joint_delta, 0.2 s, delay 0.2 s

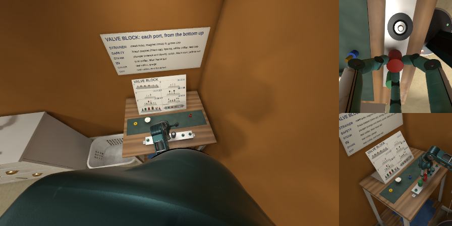R joints -36 -4 115 -20 -78 -150, 367 164 87, -1 0 -100, -100 -8 1, 29, tips 0 -24 152, 20 11 151, -19 11 152. Torso joints 812. Base. Head 20 57. Camera 96 24 844, 51 18 -84, 34 -94 0

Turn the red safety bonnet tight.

R440589396279214975487t500500500i499499500m501499500 B500500500
